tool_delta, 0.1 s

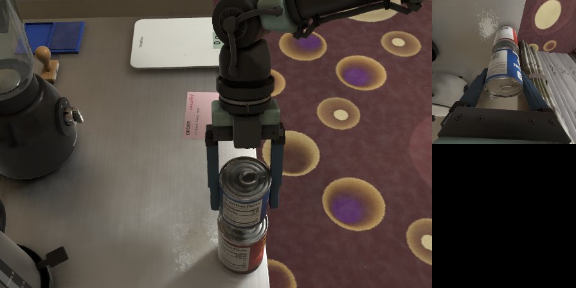R 32 558 341, 1 91 -42, 100 0 3, 68. Camera 740, -1 79 62, 100 1 0

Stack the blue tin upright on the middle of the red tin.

R502501509500500500490
